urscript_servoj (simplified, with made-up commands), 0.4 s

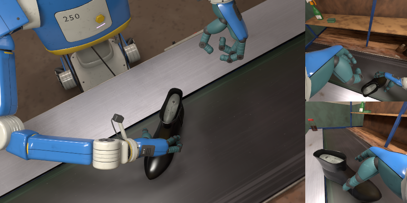R joints 54 35 -49 93 91 -57 15, 521 72 119, -45 40 -80, 67 75 0, 92, tips 15 -7 125, 21 97 127, 4 102 126. L joints 66 83 -19 120 91 -100 109, 489 234 420, 16 -55 -82, -72 -64 28, 10, tips 17 -29 106, 18 -64 107, 6 -43 75. Torso joints 420. Camera 831 -36 1150, -38 12 -92, 41 91 -6
right: servoj([0.9352, 0.6087, -0.8615, 1.6151, 1.5825, -0.9899, 0.2667])
right: rq_move(12)
right: set_thumb([0.015, -0.007, 0.125])
right: set_index([0.021, 0.097, 0.127])
right: set_middle([0.004, 0.102, 0.126])
left: servoj([1.1497, 1.4562, -0.3296, 2.0986, 1.5961, -1.7433, 1.8951])
left: rq_move(230)
left: set_thumb([0.017, -0.029, 0.106])
left: set_index([0.018, -0.064, 0.107])
left: set_middle([0.006, -0.043, 0.075])
set_torso([0.420])

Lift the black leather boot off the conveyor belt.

right: servoj([0.8967, 0.5830, -0.8944, 1.6184, 1.5287, -0.9460, 0.2769])
right: set_thumb([0.015, -0.008, 0.125])
right: set_index([0.021, 0.101, 0.125])
right: set_middle([0.004, 0.101, 0.126])
left: rq_move(229)
left: set_index([0.017, -0.064, 0.108])
